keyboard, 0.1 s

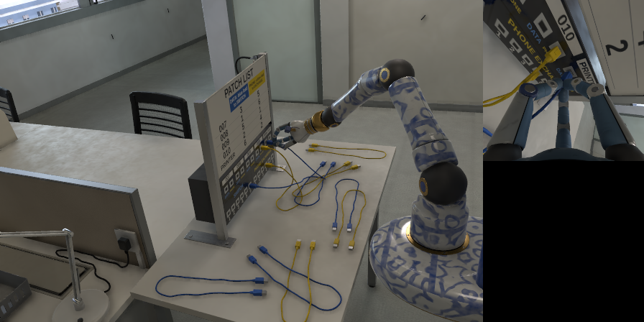R 46 756 1542, -80 47 37, 15 -45 88, 3, tips 0 -10 146, 6 4 145, -10 6 146. Base. Camera 938, -6 47 88, 99 12 0

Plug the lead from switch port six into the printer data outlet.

> a2 w1 x3 index 1 1 1
